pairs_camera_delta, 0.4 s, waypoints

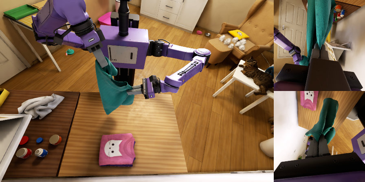R -133 -111 480, 26 65 71, -47 -56 68, 7. L -36 1 623, -97 16 20, 2 83 -56, 7. Base. Camera 883, 10 -56 -82

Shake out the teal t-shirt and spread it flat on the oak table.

R: position x=+7 y=-2 z=+2 rotation rx=-9.8 ry=-24.7 rz=-27.1 grip=+1 | L: position x=+5 y=-2 z=+0 grip=-1 | base forward=+0 left=+0 turn_left=+0.0
